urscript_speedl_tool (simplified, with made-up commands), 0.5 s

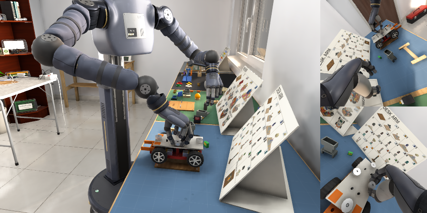R 59 363 670, -1 100 0, 100 1 -6, 17, tips 15 32 123, 24 63 125, 6 63 125, -10 43 56, -22 42 51. L 232 321 988, 0 100 0, 7 0 100, 37, tips 14 -20 125, 23 -73 125, 7 -73 125, -10 -40 66, -21 -39 59. Base. Camera 1216, 0 33 94, 100 0 0

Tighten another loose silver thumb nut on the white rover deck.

right: speedl(in_tool([0.002, 0.001, 0.000, -0.02, 0.00, 1.49]), a=5)
right: rq_move(251)
right: set_thumb([0.000, 0.000, 0.000])
right: set_index([0.000, 0.000, 0.000])
right: set_middle([0.000, 0.000, 0.000])
right: set_ring([0.000, 0.000, 0.000])
right: set_little([0.000, 0.000, 0.000])
left: speedl(in_tool([0.000, 0.000, 0.000, 0.00, 0.00, 0.00]), a=5)
left: rq_move(155)
left: set_thumb([0.000, 0.000, 0.000])
left: set_index([0.000, 0.000, 0.000])
left: set_middle([0.000, 0.000, 0.000])
left: set_ring([0.000, 0.000, 0.000])
left: set_little([0.000, 0.000, 0.000])
set_base([0.000, 0.000, 0.000])
